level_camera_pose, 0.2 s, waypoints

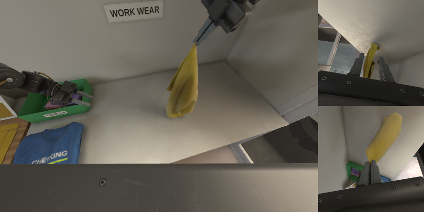R 131 168 372, -35 91 22, 58 40 -71, 3. L -361 437 328, 79 61 0, 0 0 100, 34. Base. Head 0 56. Camera 669, 0 83 56, 100 0 0
R533542343465591522558540429003 L410609332579561500500500600034 B500500500 E500500

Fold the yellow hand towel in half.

R531536342461589523551541425006
